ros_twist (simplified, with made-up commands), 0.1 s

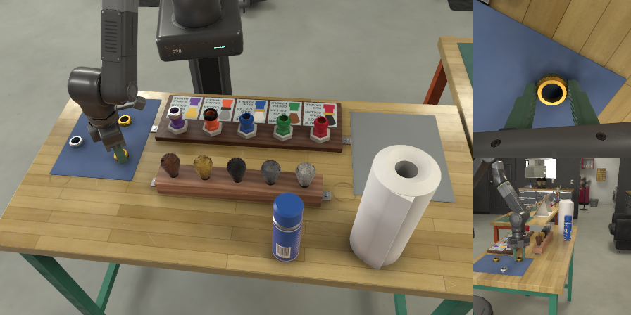R 520 -215 790, 0 0 -100, 94 35 0, 35. Camera 1212 88 1566, -64 -1 -77, 6 100 -6

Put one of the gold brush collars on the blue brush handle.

twist: {linear: {x: -0.002, y: 0.018, z: 0.054}, angular: {x: 0.00, y: 0.00, z: 0.09}}
gripper: {position: 0.027}
